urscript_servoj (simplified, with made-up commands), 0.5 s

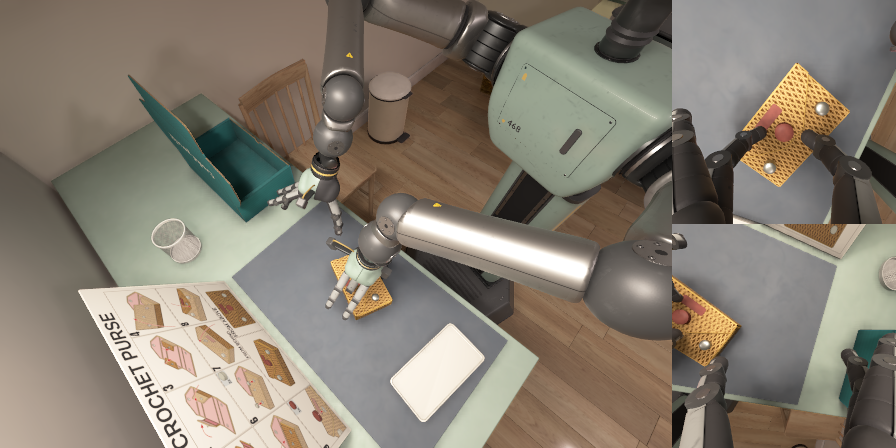R joints 116 35 -113 105 -68 0 -148, 608 -167 155, 35 2 -94, 58 -79 20, 126, tips 0 -76 145, 23 102 130, 0 74 147, -23 102 130. L joints 109 13 -116 91 -57 14 -160, 573 -1 81, 10 -17 -98, -87 -50 0, 40, tips 0 29 146, 23 -99 132, 0 -28 149, -23 -99 132. Torso joints 738. Base. Camera 715 235 801, -20 -47 -86, -87 48 -6
right: servoj([2.0255, 0.6028, -1.9755, 1.8353, -1.1894, -0.0064, -2.5916])
right: rq_move(0)
right: set_thumb([0.000, -0.076, 0.145])
right: set_index([0.023, 0.102, 0.130])
right: set_middle([0.000, 0.074, 0.147])
right: set_ring([-0.023, 0.102, 0.130])
left: servoj([1.8994, 0.2314, -2.0294, 1.5900, -0.9917, 0.2463, -2.7956])
left: rq_move(174)
left: set_thumb([0.000, 0.029, 0.146])
left: set_index([0.023, -0.099, 0.132])
left: set_middle([0.000, -0.028, 0.149])
left: set_ring([-0.023, -0.099, 0.132])
set_torso([0.738])
set_base([0.000, 0.000, 0.0000])

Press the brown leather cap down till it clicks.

right: set_thumb([0.000, -0.077, 0.145])
right: set_index([0.023, 0.103, 0.129])
right: set_middle([0.000, 0.074, 0.146])
right: set_ring([-0.023, 0.103, 0.129])
left: servoj([1.9882, 0.4343, -1.9625, 1.8370, -0.9598, 0.1616, -2.7488])
left: rq_move(0)
left: set_thumb([0.000, 0.076, 0.145])
left: set_index([0.023, -0.103, 0.129])
left: set_middle([0.000, -0.074, 0.147])
left: set_ring([-0.023, -0.103, 0.129])
set_base([0.000, 0.000, -0.0003])
